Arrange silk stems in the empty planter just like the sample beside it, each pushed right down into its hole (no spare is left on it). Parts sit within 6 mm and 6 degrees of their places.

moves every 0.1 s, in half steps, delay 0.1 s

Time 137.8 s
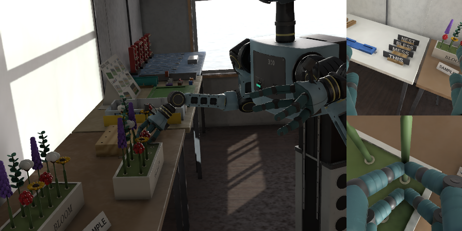C519 R455670692431566470460500591000t518494630i519507629m481506631r481494631e568643720 L547589497405523480476487596112t519566631i519434631m481434631r481566631e625644534

R529450514508500482500t500488501i500511501m500512500r500488500
R532440516509500479500t500489501i500511501m500512500r500488500
R520446511508500482500i500507501e473472534
R504460502507500484500i500504501m500505500r500496500
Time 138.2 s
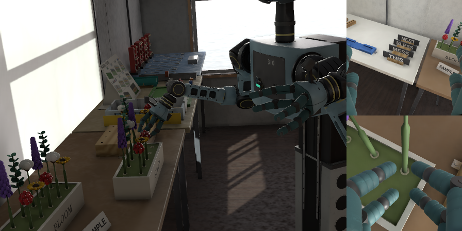C519 R460661694439574473460500592019t518482631i519517630m481517631r481483631e566639725 L547589497405523480476487596112t519566631i519434631m481434631r481566631e625644534

R483478494
R471490489501500495500
R467498487501500497500
R472500488
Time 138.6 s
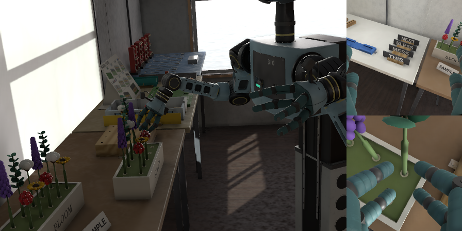C519 R456659693443578475460500591022t518481631i519519631m481519631r481481631e558637728 L547589497405523480476487596112t519566631i519434631m481434631r481566631e625644534

R482500492
hold
R500500500
hold
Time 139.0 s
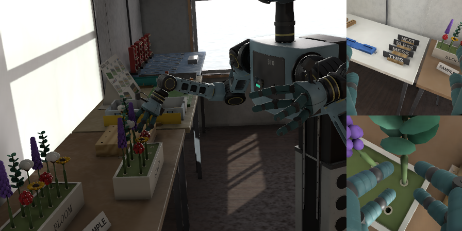C519 R453659692443578475460500592022t518481631i519519631m481519631r481481631e555637728 L547589497405523480476487596112t519566631i519434631m481434631r481566631e625644534

hold
hold
R496500498
R493502495
R493502495
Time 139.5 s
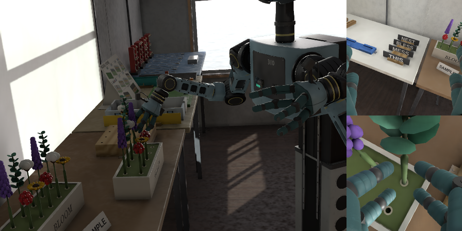C519 R453659691443578475460500592022t518481631i519519631m481519631r481481631e554637727 L547589497405523480476487596112t519566631i519434631m481434631r481566631e625644534

R496500498
hold
hold
R500498500t500504500i500495500m500495500r500504500
R497500499
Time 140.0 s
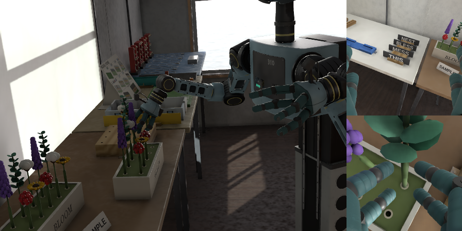C519 R452659691443578475460500592021t518482631i519519631m481519631r481482631e554637727 L547589497405523480476487596112t519566631i519434631m481434631r481566631e625644534

R497500499t500504500i500495500r500504500
Rt500504500i500495500m500495500r500504500
R500498500t500504500i500495500m500495500r500504500
Rt500504500i500495500m500495500r500504500
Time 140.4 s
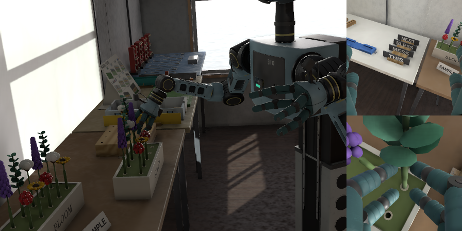C519 R451659691443578475460500592011t518486631i519513631m481513631r481486631e553637727 L547589497405523480476487596112t519566631i519434631m481434631r481566631e625644534

Rt500505500i500497500m500495500r500504500
Rt500505500i500500499m500495500r500504500
Rt500499500i500500499m500495500r500504500
Rm500496500r500504500
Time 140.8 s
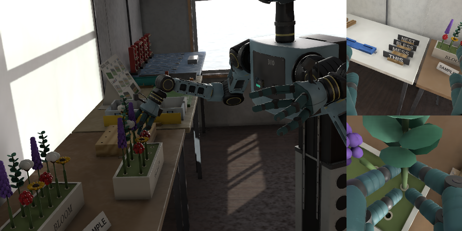C519 R451659691443578475460500592007t518490631i519513632m481507631r481491631e553637727 L547589497405523480476487596112t519566631i519434631m481434631r481566631e625644534

Rm500497500r500504500
Rt500504499i500495499m500496499r500503499
Rt500511496i500486494m500487493r500512494
Rt500516493i500478489m500478487r500521488
Rt500516491i500475486m500476484r500523485
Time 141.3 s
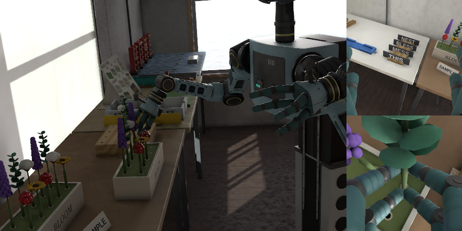C519 R451659691443578475460500592004t518491631i519511631m481505631r481493631e553637727 L547589497405523480476487596112t519566631i519434631m481434631r481566631e625644534

Rt500516492r500523486
R507500500497500506500
R511500503495500512500t500515493i500475486m500477486
R516500504493500516500
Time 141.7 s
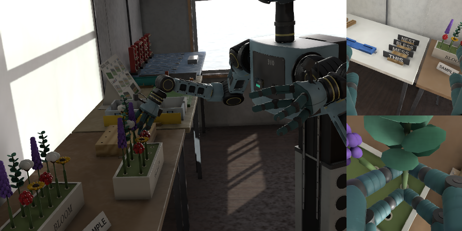C519 R451660691441577474460500592003t518492630i519511631m481504630r481494630e555638727 L547589497405523480476487596112t519566631i519434631m481434631r481566631e625644534

R517500506492500518500
R517502506492500518500
R516502507494500517500
R510500506495500512500
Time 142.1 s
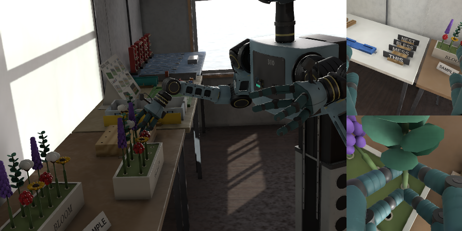C519 R454660692434569471460500591003t518492630i519511631m481504630r481494630e564640724 L547589497405523480476487596112t519566631i519434631m481434631r481566631e625644534

R506500503
hold
hold
hold
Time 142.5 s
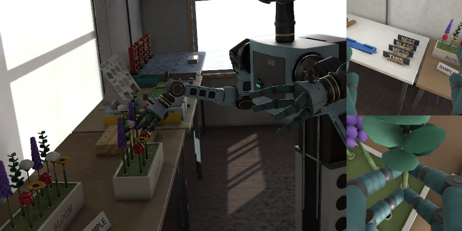C519 R455660692431566470460500591003t518492630i519511631m481504630r481494630e566641723 L547589497405523480476487596112t519566631i519434631m481434631r481566631e625644534

hold
R500506500t500522487i500465476m500468475r500532477
R499514498t500525484i500461470m500463469r500536471
R499524498t500526484i500461469m500463468r500537470
R500534500
R498544501
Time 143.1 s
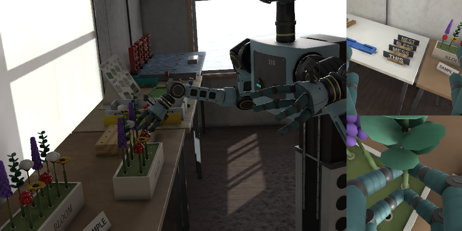C519 R455661692430565469460500591002t518492630i519510630m481504630r481494630e566641723 L548589497405523480476487596112t519566631i519434631m481434631r481566631e625644534

R497548502
R497548502
R498546501
hold
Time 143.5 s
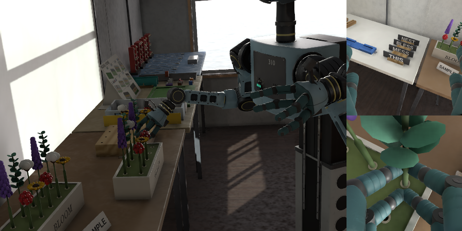C519 R454667692430564469460499591001t519492630i519510630m481504630r481494630e567642721 L548589497405523480476487596112t519566631i519434631m481434631r481566631e625644534

R501528502
hold
hold
hold
R498510501t500520488i500469480m500470478r500530479
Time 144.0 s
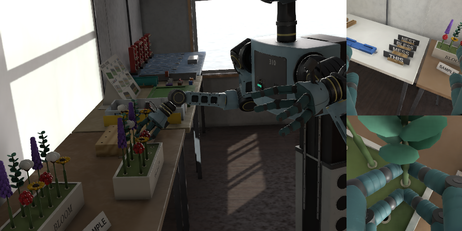C519 R455668692429564469460499591001t519492630i519510630m481504630r481494630e568642721 L548589497405523480476487596112t519566631i519434631m481434631r481566631e625644534

R504500502t500507497i500488495m500489494r500511495
R518496508t500499500i500501500m500501500r500499500e515490510
R534496520t500497500i500503500m500503500r500497500e535486510
R549494534501506497500t500495500i500504500m500505500r500495500e552484507
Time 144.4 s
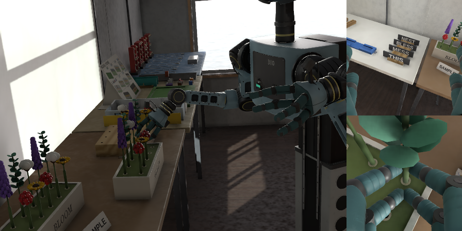C519 R457668693431565470460500592005t519491630i519512631m481506631r481492631e570641722 L547589497405523480476487596112t519566631i519434631m481434631r481566631e625644534

R555486551500512500500t499490501i500508500m500512500r500490500
R553480576500522500500t499492501i500506500
R544476597502532499500i500504500m500509500r500492500
R523478604501540497500m500505500
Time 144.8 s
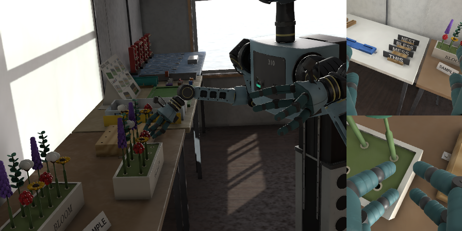C519 R466664705428566478470500595020t519482631i519518631m481517631r481483631e581639721 L547589497405523480476487596112t519566631i519434631m481434631r481566631e625644534

R498480600501544497500
R471488590499548498500
R453498582502548499500
R435516576502548499500e431528489
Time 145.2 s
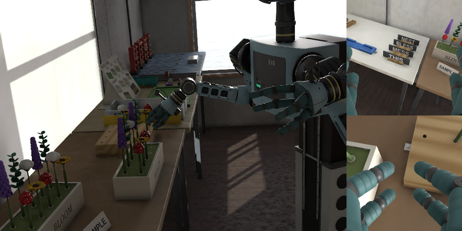C519 R463662722425567497497501600021t518482631i519519631m481519631r481481631e578642719 L547589497405523480476487596112t519566631i519434631m481434631r481566631e625644534

R425534573502548499500e416528486
R415552572500548500500t500499500e405528479
R412556567500546500500e399526473
R419548556502536499500
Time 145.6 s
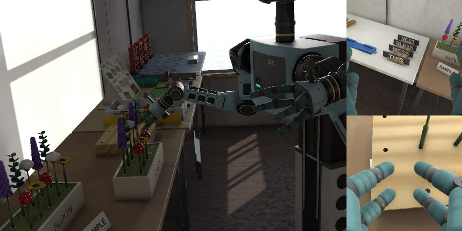C519 R449670735428567518525501597022t518481631i519519631m481519631r481481631e563646716 L547589497405523480476487596112t519566631i519434631m481434631r481566631e625643534

R433534543502526499500
R445518532
R455508521
R470500512501502502500
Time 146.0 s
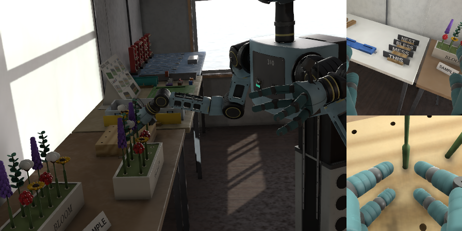C519 R438675742431568526536500593022t518481631i519519631m481519631r481481631e551647714 L547589497405523480476487596112t519566631i519434631m481434631r481566631e625644534

R487498505
hold
hold
hold
R498500504t500504500i500496500m500496500r500504500
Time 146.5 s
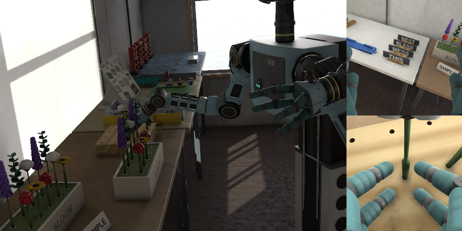C519 R436674742431567527536500593022t518481631i519519631m481519631r481481631e549646714 L547589497405523480476487596112t519566631i519434631m481434631r481566631e625644534

R494502506
Rm500496500
Rt500504500i500496500m500496500r500504500
Rt500504500i500496500m500496500
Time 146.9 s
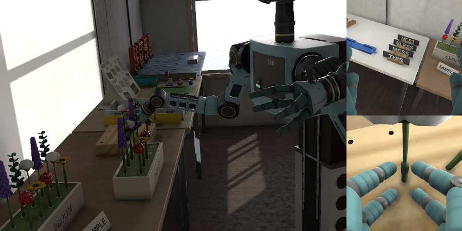C519 R435675743431567527536500593015t518484631i519515631m481515631r481485631e548646714 L547589497405523480476487596112t519566631i519434631m481434631r481566631e625644534

Rt500504500i500496500m500496500r500504500
Rt500504500i500496500m500496500r500504500
Rt500504500i500496500m500496500
Rt500500501i500501500m500496500r500504500
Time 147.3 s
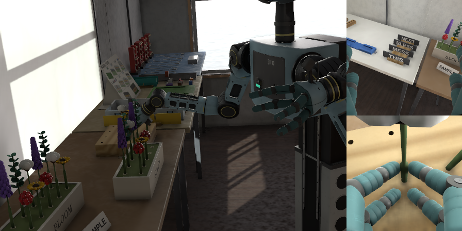C519 R435675743431567527536500593007t518489631i519512631m481511631r481489631e548646714 L547589497405523480476487596112t519566631i519434631m481434631r481566631e625644534

Rt500499500i500501500m500496500
Rm500496501r500504501
Rm500496501r500504501
Rm500497500r500504500
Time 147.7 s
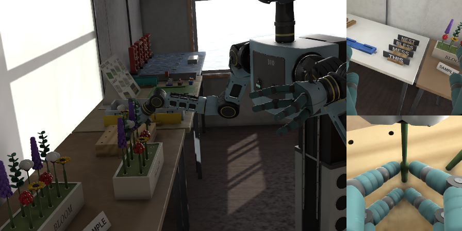C519 R435675743431567527536500593008t518488631i519513631m481507631r481492631e548646714 L547589497405523480476487596112t519566631i519434631m481434631r481566631e625644534

Rt500507498i500490497m500491496r500508496
Rt500505500i500495500m500498499r500503499
Rt500501500i500498500m500496499r500503499
Rt500506497i500489495m500487494r500513494
Rt500512493i500479489m500478487r500522488
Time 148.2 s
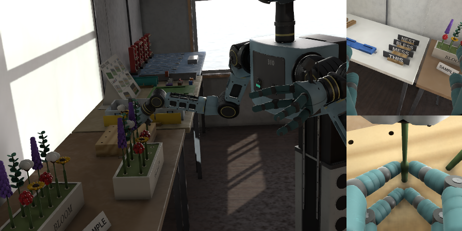C519 R435675743431567527536500593006t518490631i519512632m481506632r481493632e548646714 L547589497405523480476487596112t519566631i519434631m481434631r481566631e625644534

Rt500516491i500475485m500473483r500526484
Rt500515492i500476486
Rr500526484
Rt500514493
hold
R500496500
R502482499
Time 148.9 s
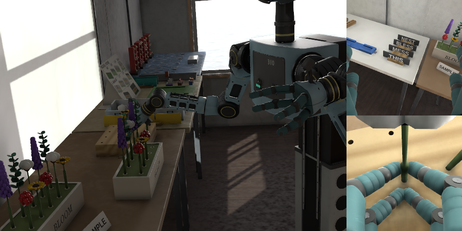C519 R435675743431567527536500593003t518491630i519510631m481504631r481494631e548646714 L547589497405523480476487596112t519566631i519434631m481434631r481566631e625644534

R502466499
R503454501
R503448501
R503448501e493488516
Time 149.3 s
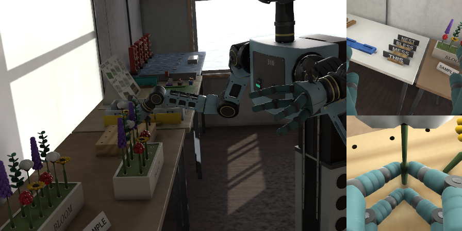C519 R435669743431567527536500593003t518491630i519510631m481504631r481494631e547645715 L547589497405523480476487596112t519566631i519434631m481434631r481566631e625644534

R502448499e494488517
R505454497500496500500
R512460489500492500500
R525460472500480500500
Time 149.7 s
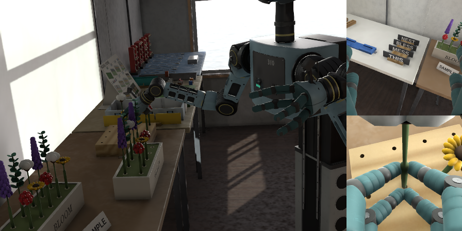C519 R435661743431567526535500594003t518491630i519510631m481504631r481494631e547643718 L547589497405523480476487596112t519566631i519434631m481434631r481566631e625644534

R540460456500470500500
R549458444500460500500
R555460439500456500500
R554460434500452500500
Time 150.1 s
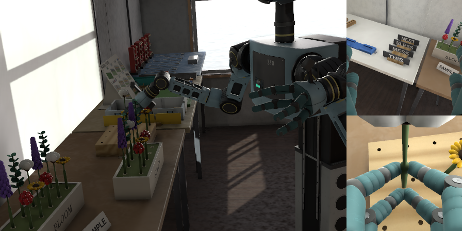C519 R442654734427567513517500598003t518491630i519510631m481504631r481494631e554643720 L547589497405523480476487596112t519566631i519434631m481434631r481566631e625644534

R556462433500452500500e548488519
R557464430499452498500
R556468429499452498500
R559472422497452499500
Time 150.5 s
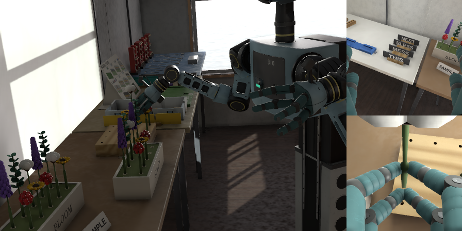C519 R451647722426567493489499599003t518491630i519510631m481504631r481494631e562641723 L547589497405523480476487596112t519566631i519434631m481434631r481566631e625644534

R561478417498452501500
R563486409498452501500
R563494401499452498500
R555506395499452498500
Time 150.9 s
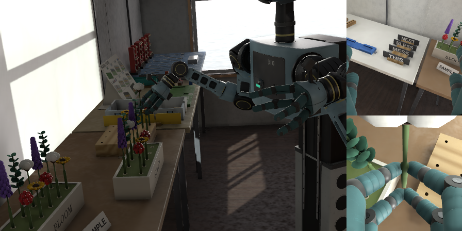C519 R462643707431567472462499592003t518491630i519510631m481504631r481494631e569641722 L547589497405523480476487596112t519566631i519434631m481434631r481566631e625644534

R542518388499454498500e513498499
R519536388497458499500
R499548390497464499500
R489552412498474501500
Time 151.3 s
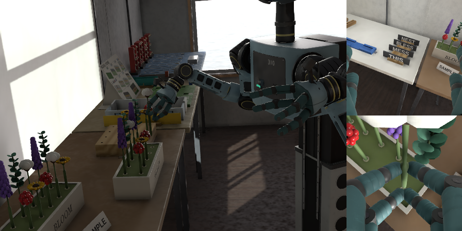C519 R469647687441568455439500579003t518491630i519510631m481505631r481494631e569642722 L547589497405523480476487596112t519566631i519434631m481434631r481566631e625644534

R486544436500482500500
R490528467
hold
hold
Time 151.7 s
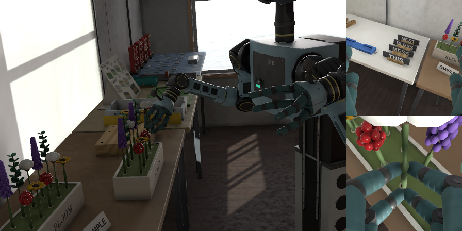C519 R466654676446568449431500572003t518491630i519510631m481505631r481494631e566643721 L547589497405523480476487596112t519566631i519434631m481434631r481566631e625644534

hold
R500504500
R498508501
R498514501
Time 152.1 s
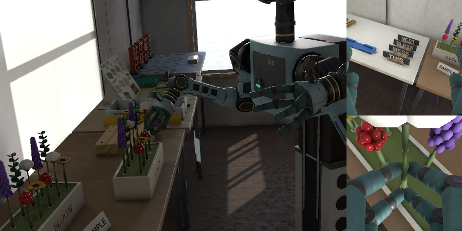C519 R466655676446567449431500572003t518491630i519510631m481505631r481494631e566643721 L547589497405523480476487596112t519566631i519434631m481434631r481566631e625644534

R500516500
R502518499
R502516499
hold
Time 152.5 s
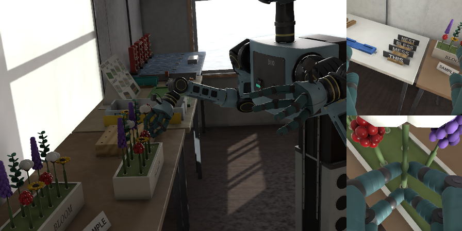C519 R466658676446567449431500572003t518491630i519510631m481505631r481494631e567643720 L547589497405523480476487596112t519566631i519434631m481434631r481566631e625644534

hold
R501504502
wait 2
R501508502t500517492i500472482m500470480r500530480
R502514499t500524486i500463471m500462468r500538469
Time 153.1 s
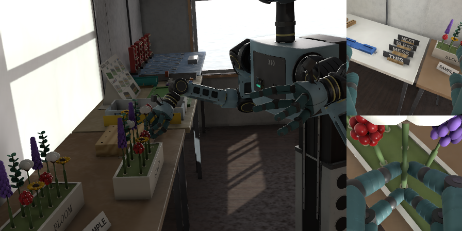C519 R466658676446567449431499572002t519491630i519510630m481504631r481494631e567643720 L547589497405523480476487596112t519566631i519434631m481434631r481566631e625644534

R502524499t500525485i500462470m500460466r500539467
R500532500i500462470r500539467
R500538500
R498544501
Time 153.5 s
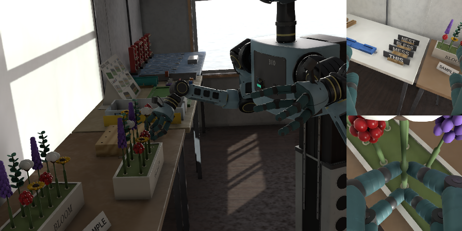C519 R467661676445566449431499572002t519491630i519509630m481504631r481495631e568644719 L548589497405523480476487596112t519566631i519434631m481434631r481566631e625644534

R498546501
R498546501
R498546501
R498542501
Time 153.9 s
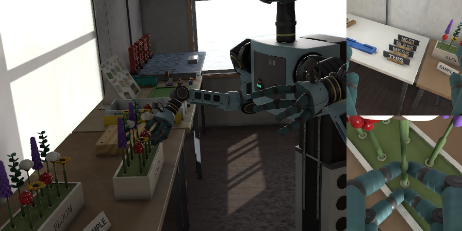C519 R467666675445566449431499572002t519491630i519509630m481504631r481495631e570644718 L548589497405523480476487596112t519566631i519434631m481434631r481566631e625644534

R498534501
Rt499526484i500462471
hold
hold
